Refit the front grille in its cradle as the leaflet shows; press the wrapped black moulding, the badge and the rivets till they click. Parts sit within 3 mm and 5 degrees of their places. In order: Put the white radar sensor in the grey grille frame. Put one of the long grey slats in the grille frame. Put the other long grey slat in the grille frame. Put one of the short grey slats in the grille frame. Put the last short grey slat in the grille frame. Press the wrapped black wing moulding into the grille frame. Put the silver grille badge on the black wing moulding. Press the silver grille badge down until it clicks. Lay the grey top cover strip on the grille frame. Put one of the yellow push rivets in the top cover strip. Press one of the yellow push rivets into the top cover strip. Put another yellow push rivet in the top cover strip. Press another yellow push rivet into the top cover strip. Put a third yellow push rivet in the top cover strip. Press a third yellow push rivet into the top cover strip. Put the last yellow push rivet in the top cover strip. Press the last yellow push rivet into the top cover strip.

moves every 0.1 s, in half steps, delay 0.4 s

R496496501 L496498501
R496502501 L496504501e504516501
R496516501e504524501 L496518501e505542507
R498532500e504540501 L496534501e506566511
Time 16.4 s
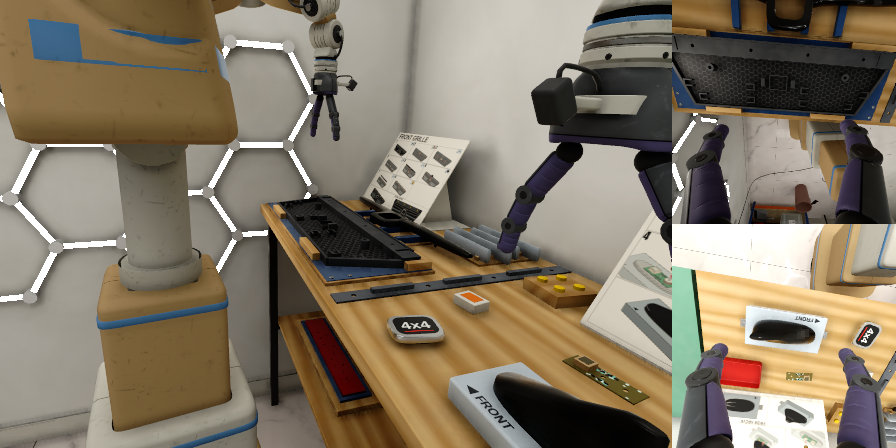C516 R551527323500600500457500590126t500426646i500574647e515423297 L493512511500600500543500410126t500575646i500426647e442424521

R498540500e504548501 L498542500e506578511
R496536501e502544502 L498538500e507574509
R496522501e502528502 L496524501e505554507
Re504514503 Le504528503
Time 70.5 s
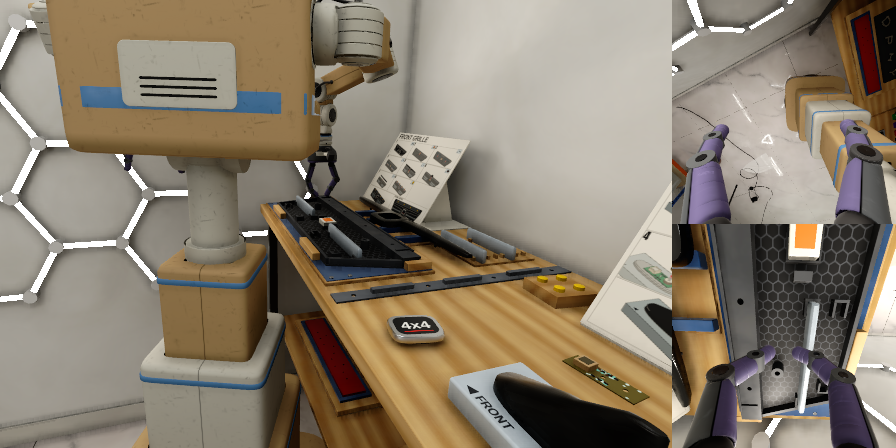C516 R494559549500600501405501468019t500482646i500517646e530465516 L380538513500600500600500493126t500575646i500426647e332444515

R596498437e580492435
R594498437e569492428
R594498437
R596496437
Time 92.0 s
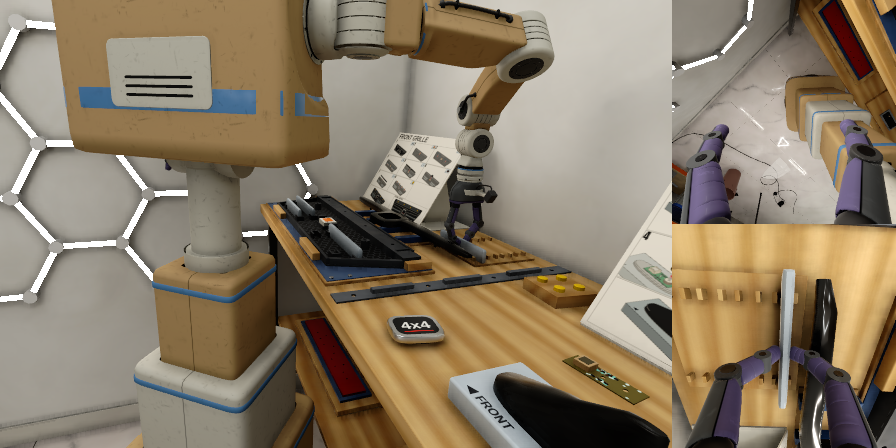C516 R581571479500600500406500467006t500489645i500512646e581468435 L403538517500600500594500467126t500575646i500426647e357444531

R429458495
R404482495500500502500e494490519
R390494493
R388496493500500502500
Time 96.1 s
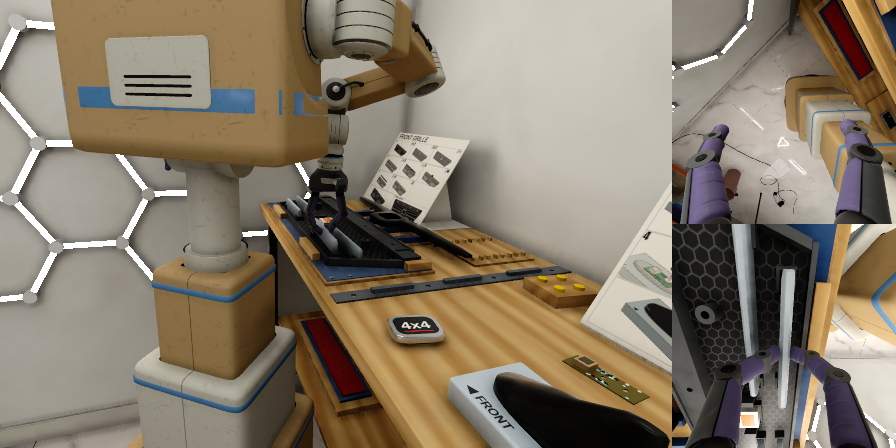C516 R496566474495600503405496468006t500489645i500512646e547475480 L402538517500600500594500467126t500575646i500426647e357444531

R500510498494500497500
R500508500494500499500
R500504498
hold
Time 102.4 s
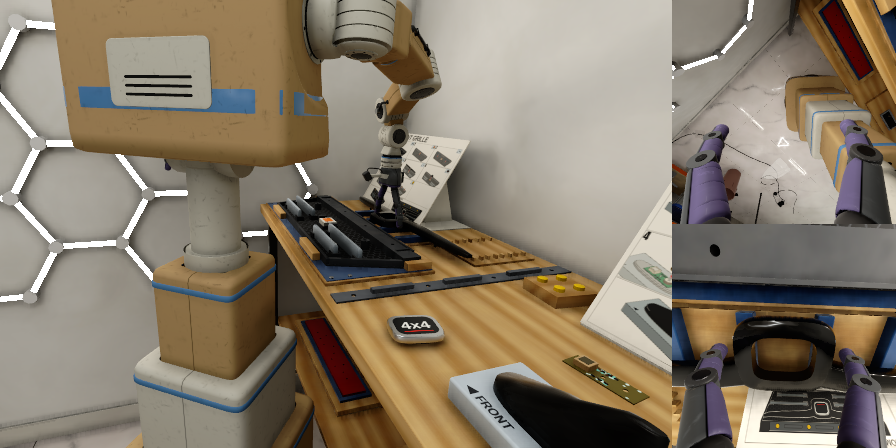C516 R541571528500600500467500595126t500429646i500571647e545476481 L402538517500600500594500467126t500575646i500426647e357444531

Rt500503500i500496500
Rt500503500i500496500
Rt500503500i500496500
Rt500507502i500488502
Rt500528503i500457500
Rt500548498i500430487
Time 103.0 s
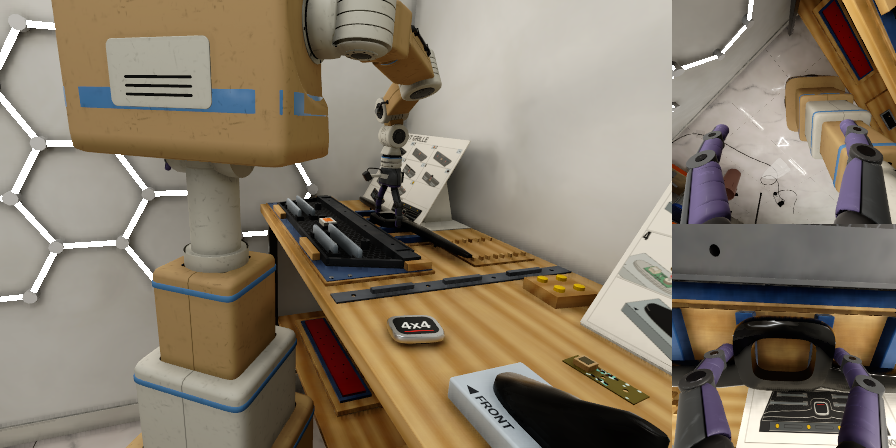C516 R541571528500600500467500595113t500435646i500564647e545476481 L402538517500600500594500467126t500575646i500426647e357444531

Rt500555494i500422479
Rt500556492i500422477
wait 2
Ri500422476
hold
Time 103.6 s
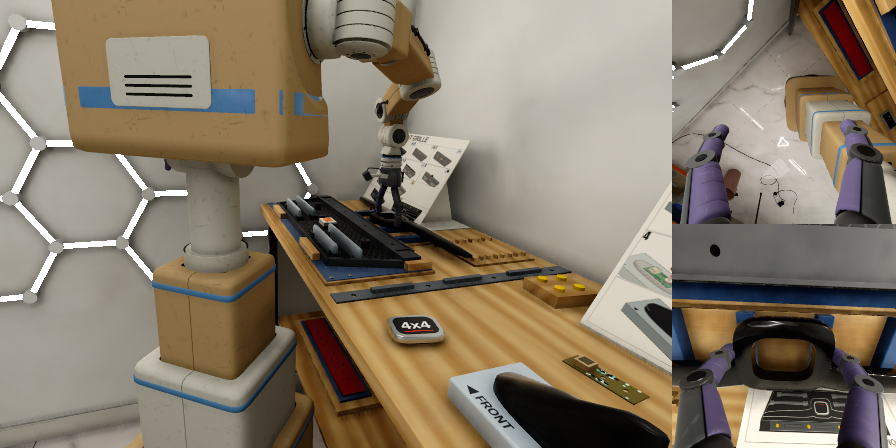C516 R541571528500600499467501595107t500438647i500561647e545476481 L402538517500600500594500467126t500575646i500426647e357444531

R499494496
R499472496
R495446495e512464500
R474434489e514456498
R445438483500500502500e506456501
R414460477499500504500e491474507
R393482472497500504500e474486514
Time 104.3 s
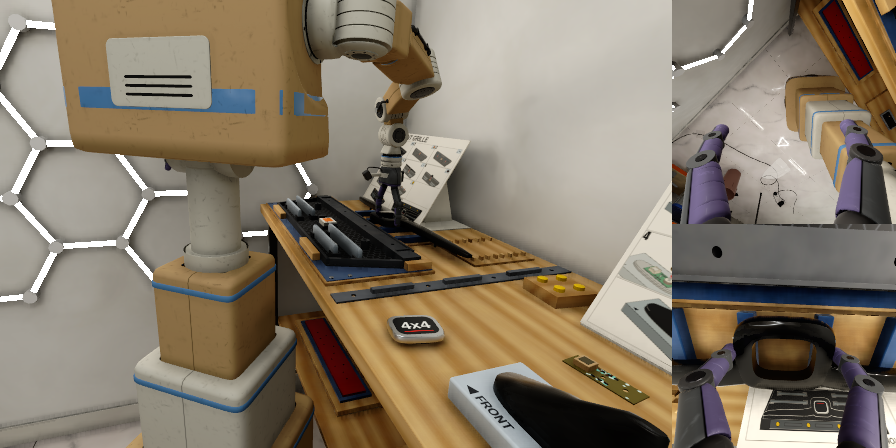C516 R541569528500600499467501595107t500438647i500562647e546475480 L402538517500600500594500467126t500575646i500426647e357444531

R383496469497500504500e462492519
R387498469497500504500e458500520
R389496469497500506500e455504524
R395498472
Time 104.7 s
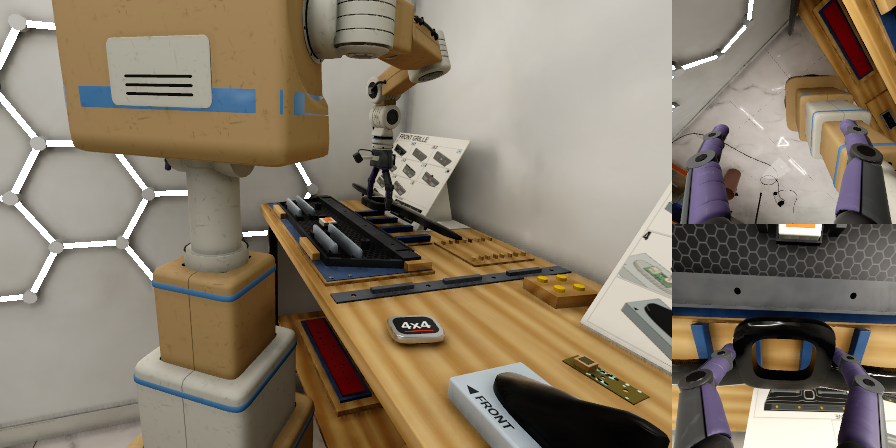C516 R531558526499600500468500595107t500438647i500562647e549466480 L403538517500600500594500467126t500575646i500426647e357444531

R428512477
R460522487500500502500
R485518494
R497508496
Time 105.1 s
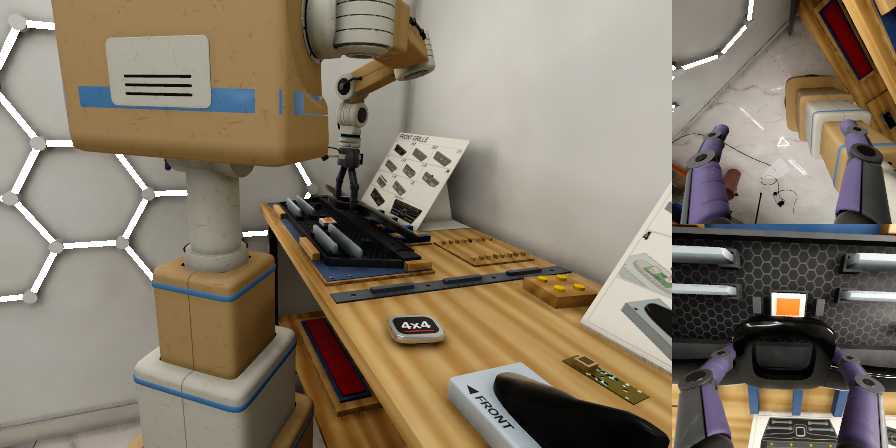C516 R506558520495600498468501595107t500438647i500562647e541466484 L402538517500600500594500467126t500575646i500426647e357444531

R502500498
hold
hold
hold
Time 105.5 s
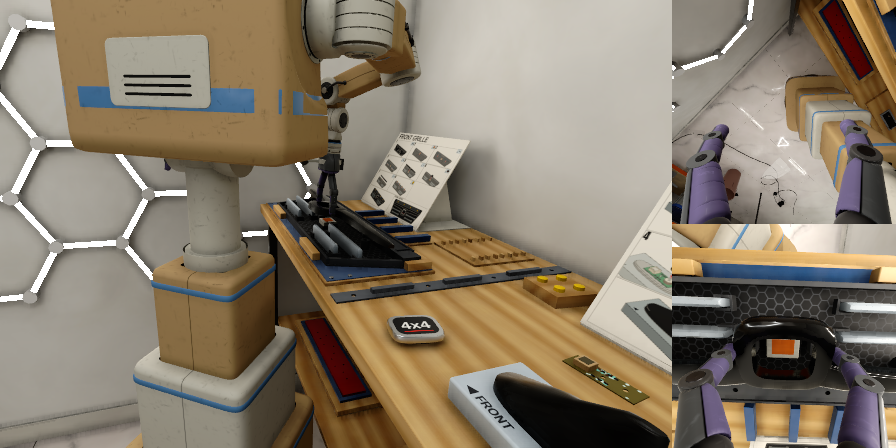C516 R495562517494600497468501595107t500438647i500562647e535469486 L402538517500600500594500467126t500575646i500426647e357444531

hold
hold
R504496497
hold
R502496498500500500500
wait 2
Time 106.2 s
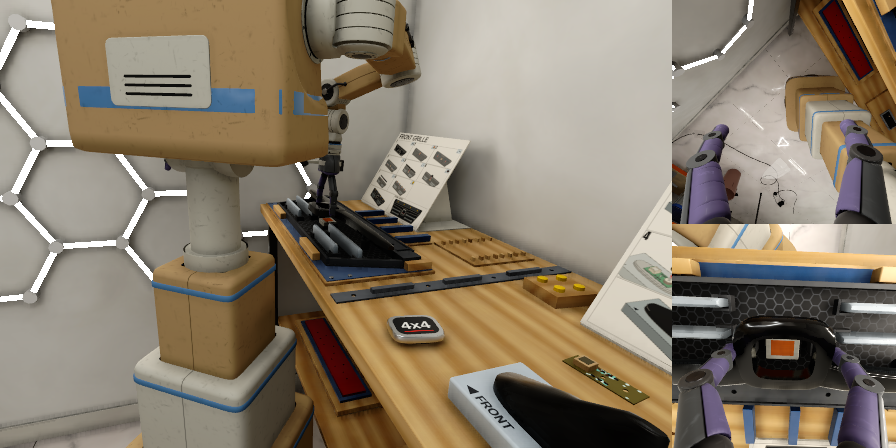C516 R496562518494600497468501595107t500438647i500562647e535470486 L402538517500600500594500467126t500575646i500426647e357444531

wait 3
R499496494504500487500
R499498492507498477500
R497500494508498481500
R499504496
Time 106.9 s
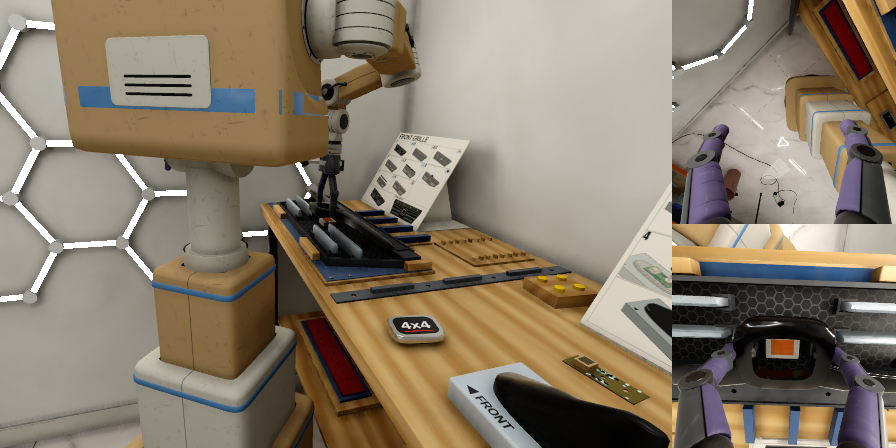C516 R496562518494600497468501595107t500438647i500562647e535470486 L402538517500600500594500467126t500575646i500426647e357444531

R501506496
R502508498
R502510498
R499510496
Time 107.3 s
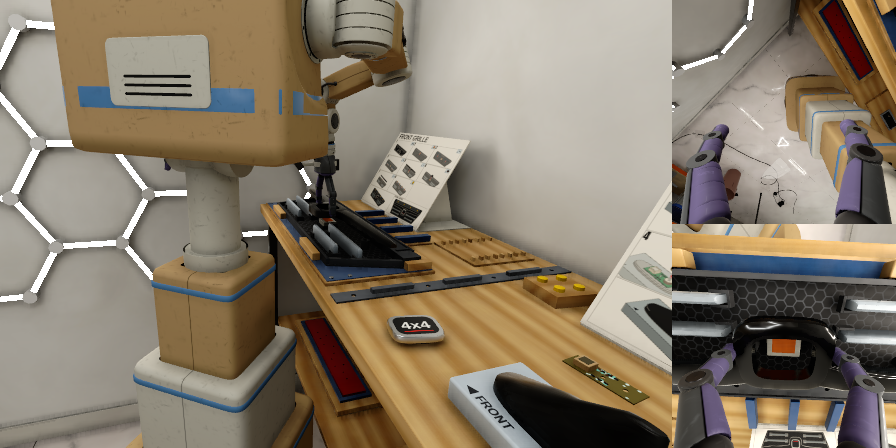C516 R496563517505600501467501594107t500438647i500562647e530470488 L402538517500600500594500467126t500575646i500426647e357444531

R499510496
R502508498
hold
hold
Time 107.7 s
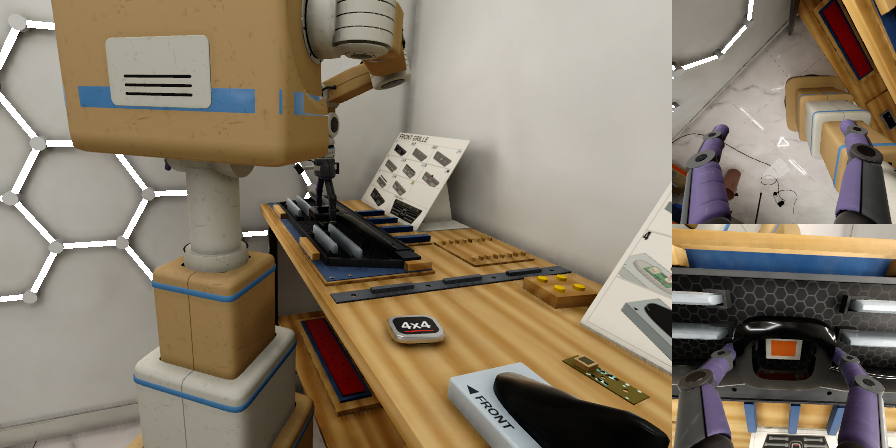C516 R496565517505600501467501595107t500438647i500562647e530471488 L402538517500600500594500467126t500575646i500426647e357444531

R501504496
R501510496
R501516496
R501522496
R501524496
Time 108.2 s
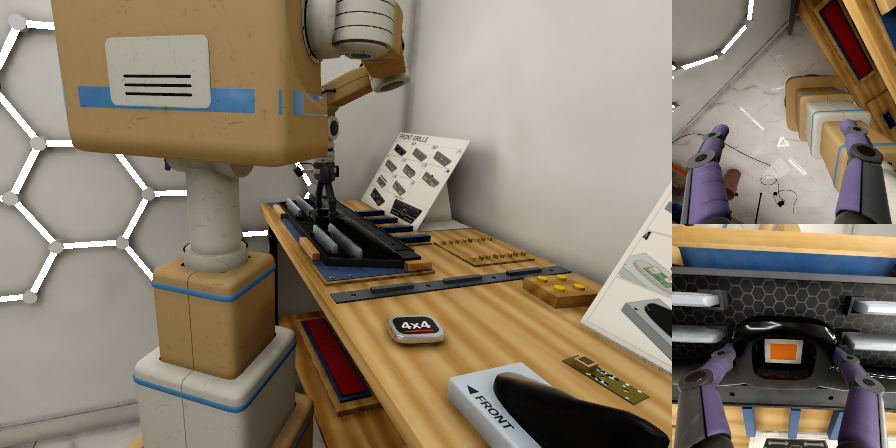C516 R496567517505600501467501594107t500438647i500562647e529472488 L402538517500600500594500467126t500575646i500426647e357444531

R501526494
hold
hold
R503516494
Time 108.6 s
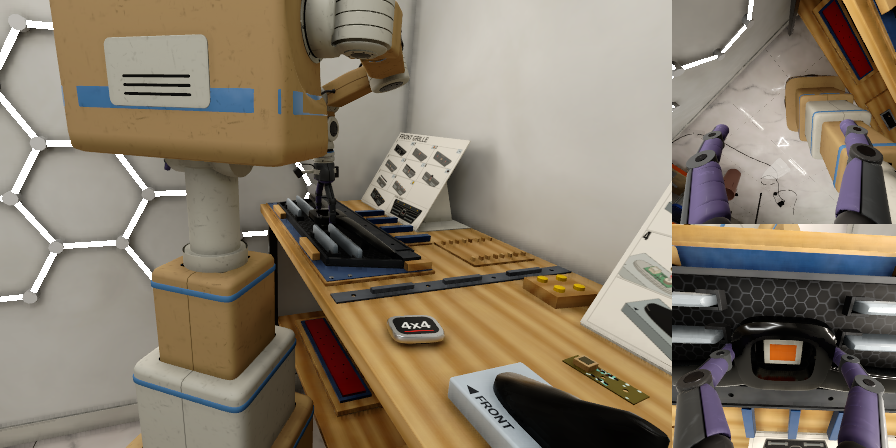C516 R496568517505600501467501594107t500437646i500561647e529473488 L402538517500600500594500467126t500575646i500426647e357444531

R503508494
R503500494
R503494494
R503490494
R501490494
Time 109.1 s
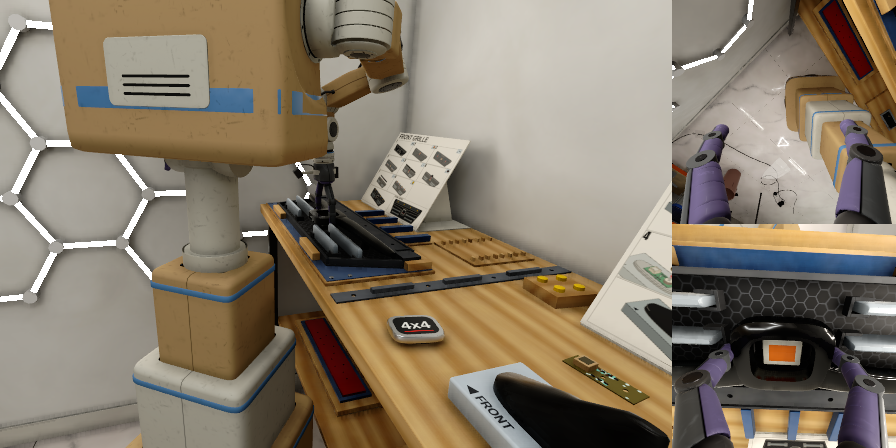C516 R495568518505600501467501594107t500436646i500560647e529473488 L402538517500600500594500467126t500575646i500426647e358445531

hold
hold
R501494496t500530502i500457498
R501498496t500499500i500500501
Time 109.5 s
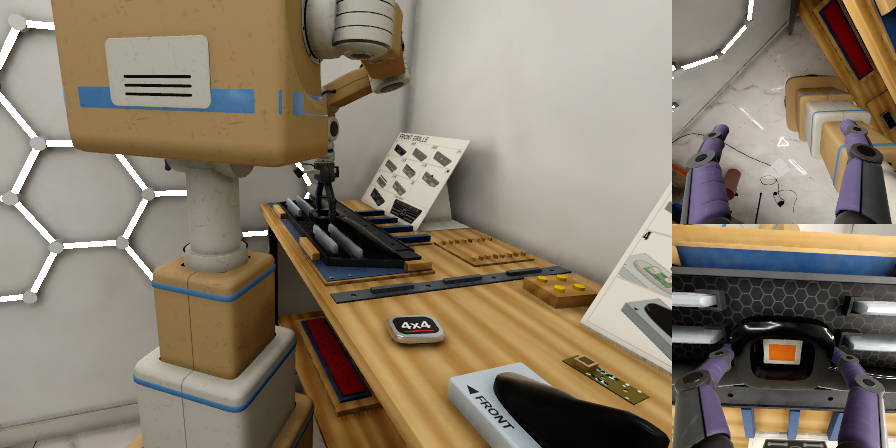C516 R496568517505600501467501594107t500436646i500560647e529473488 L402538517500600500595500467126t500575646i500426647e357444531

R501498496t500498500i500502500
Rt500496500i500504500
Rt500492499i500507500
Rt500495500i500508500
Rt500499500i500503499
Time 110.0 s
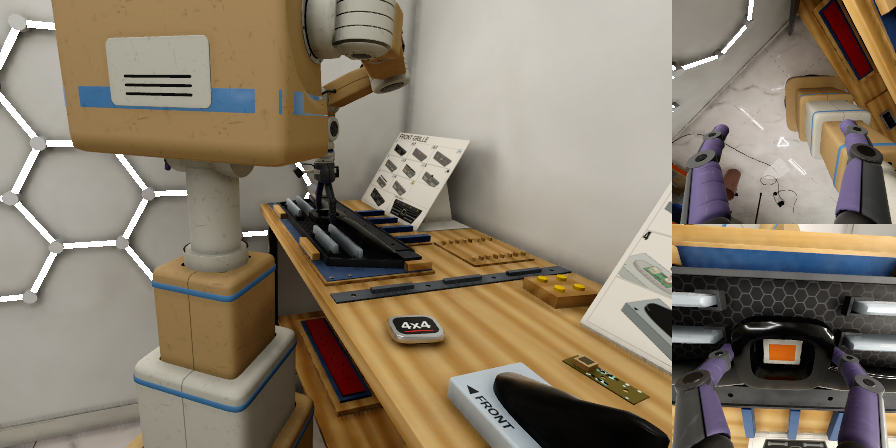C516 R496568517505600501467500594109t500435646i500561647e529473488 L402538517500600500594500467126t500575646i500426647e357444531

R501496496t500503501i500499500
R501478496
R502458498500500502500t500502500i500499500e508472501
R502456498499500506500e512462500
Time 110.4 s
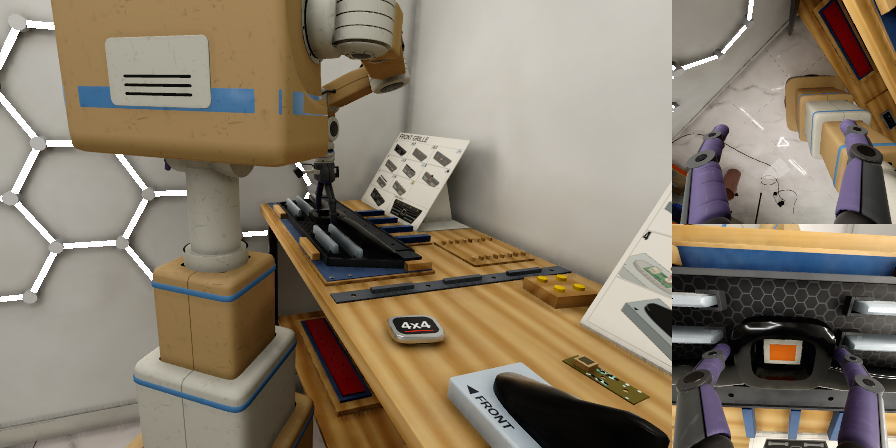C516 R496568517505600501467501594125t500427645i500569647e529473488 L402538517500600500594500467126t500575646i500426647e357444531

R502464498497500510500e516460498
R502480498
hold
hold
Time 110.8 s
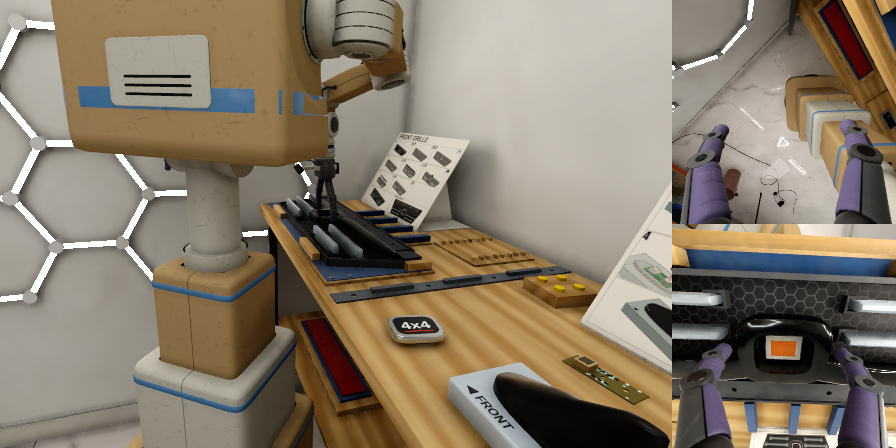C516 R496564517505600501467501594121t500430646i500568647e530470488 L402538517500600500594500467126t500575646i500426647e357444531

hold
hold
R501496496 B500500496
B500500490
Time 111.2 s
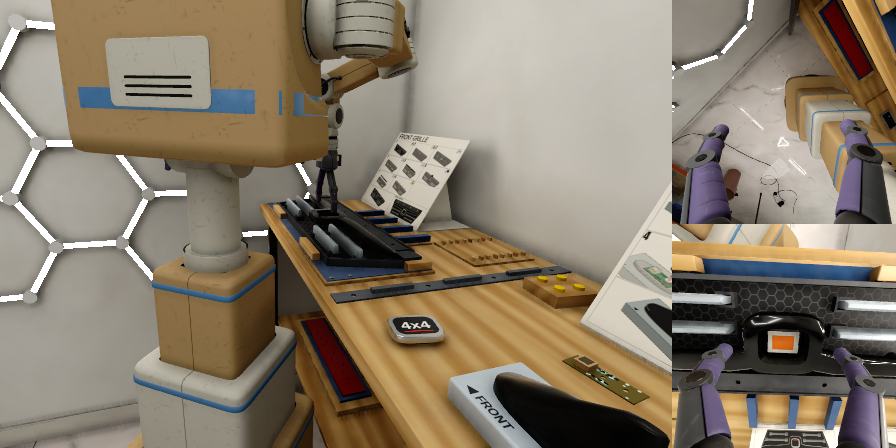C516 R496559517500600500467500594120t500431646i500568647e533465487 L402538517500600500594500467126t500575646i500426647e357444531

B499500482
R502498498 B499499474
B499499467
B499499460
B498499453
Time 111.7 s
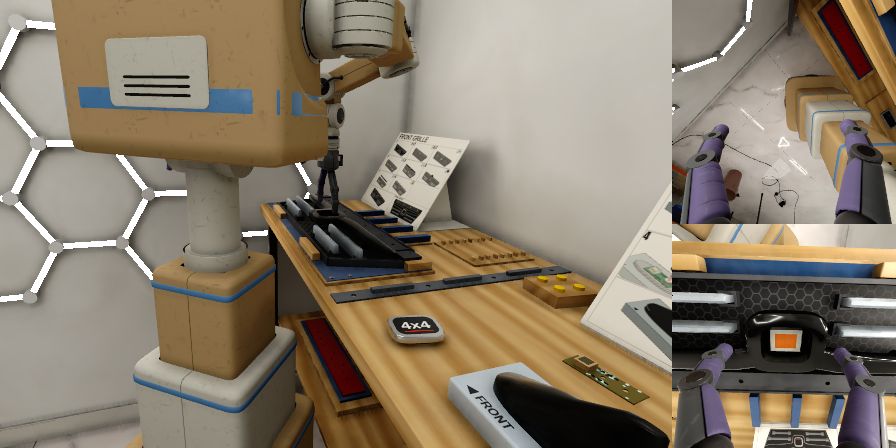C516 R497559516500600500469500595120t500431646i500568647e533465486 L404538518500600500594500465126t500575646i500426647e358444532

B498499447
B498499442
B497499435
B497499432
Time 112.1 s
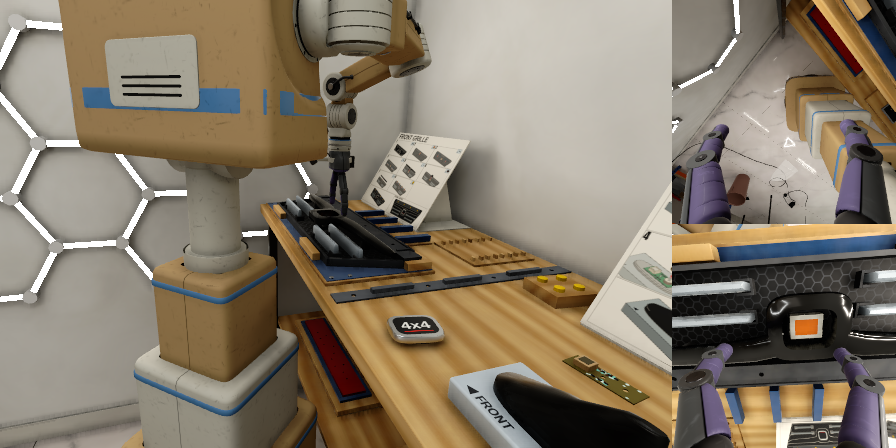C516 R505559509500600500479500598120t500431646i500568647e538465477 L413538521500600500590500456126t500575646i500426647e368444539

B497499426
B497499422
B497499420
B497499418
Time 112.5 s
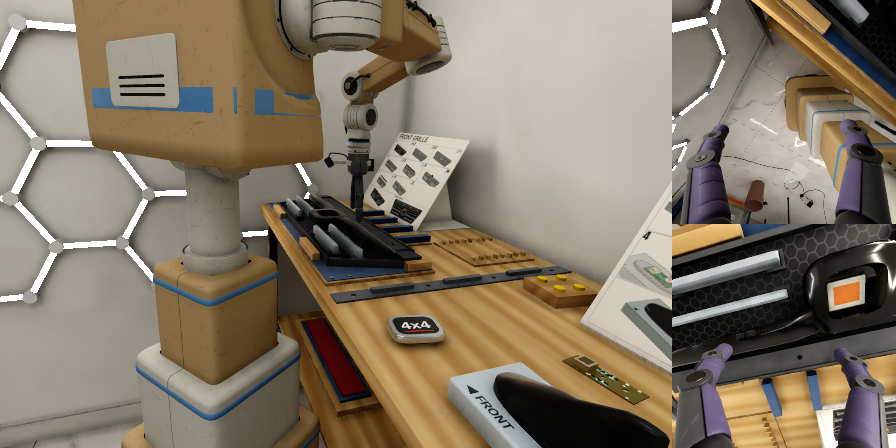C516 R519559494500600500499500600120t500431646i500568647e544465454 L430538523500600500579500439126t500575646i500426647e392444551

B497498415
B497498414
B497499413
B497499412
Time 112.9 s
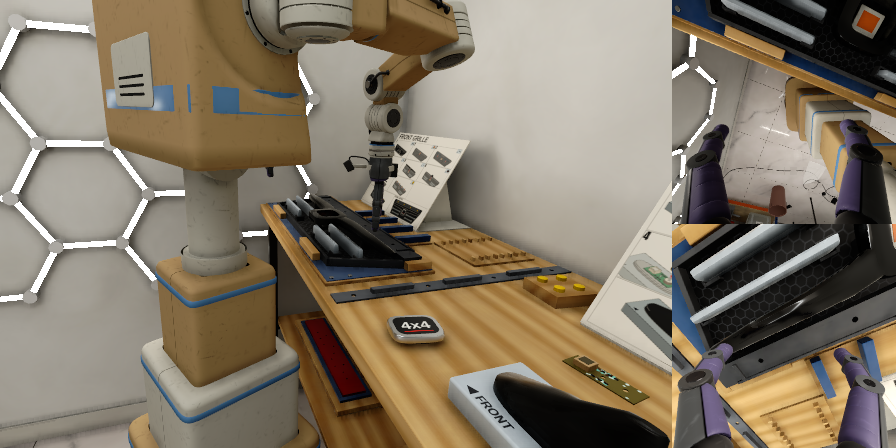C516 R530559473500600500522500597120t500431646i500568647e546465428 L451538523500600500563500422126t500575646i500426647e421444558

B497498416
B497498417
B497499417
B497499422
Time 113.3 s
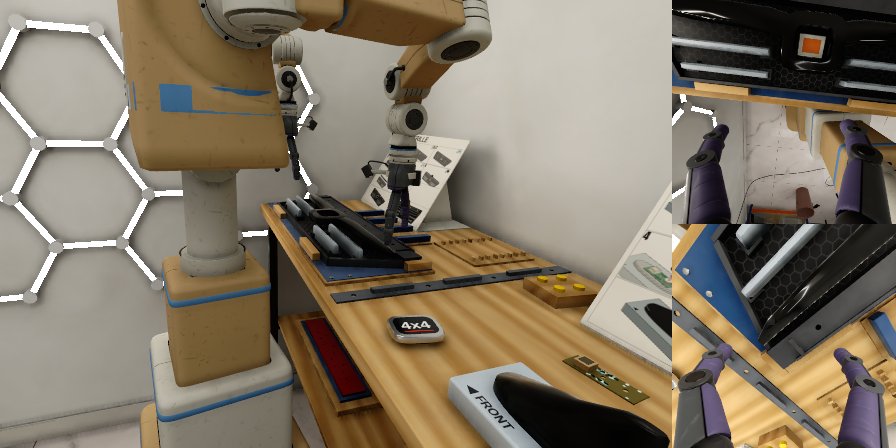C516 R537559451500600500544500590120t500431646i500568647e543465407 L471538517500600500543500410126t500575646i500426647e445444559

B497499424
B497499430
B497499433
B498499439
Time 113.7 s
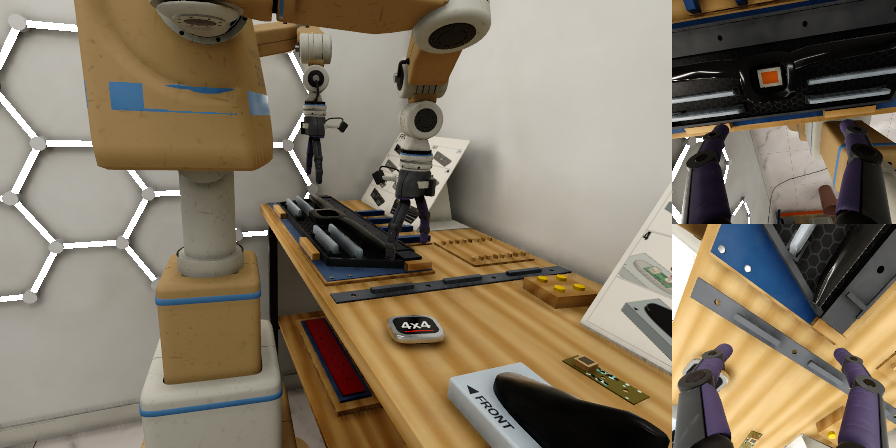C516 R538559426500600500564500577120t500431646i500568647e533465382 L490538506500600500520500402126t500575646i500426647e475444553

B498499446
B498499450
B498499458
B499499464
